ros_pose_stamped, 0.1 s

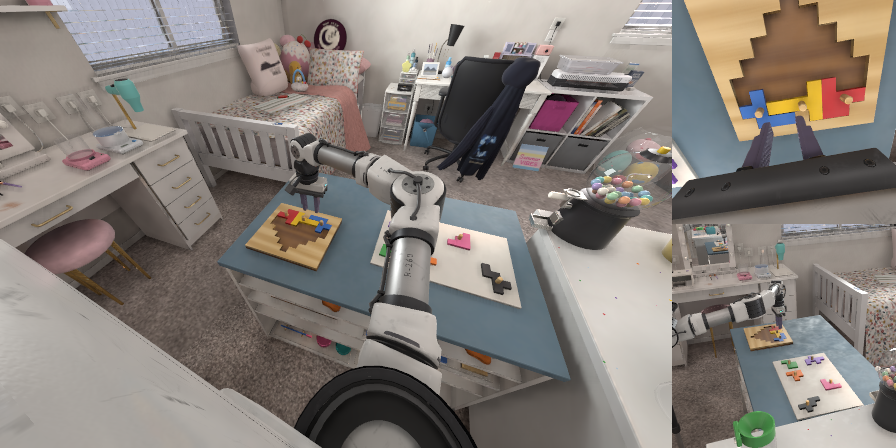R 744 371 81, 1 0 -100, -15 99 0, 32. Base. Camera 243 35 594, 64 31 -70, 43 -90 0
pose: {position: {x: 0.7436, y: 0.3713, z: 0.0812}, orientation: {x: -0.075, y: 0.997, z: 0.002, w: 0.005}}
gripper: {position: 0.0324}
base: {forward: 0.0000, left: 0.0000, turn_left: 0.000}

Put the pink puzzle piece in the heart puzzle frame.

pose: {position: {x: 0.7580, y: 0.3206, z: 0.0852}, orientation: {x: -0.096, y: 0.995, z: 0.000, w: 0.001}}
base: {forward: -0.0003, left: -0.0001, turn_left: 0.000}
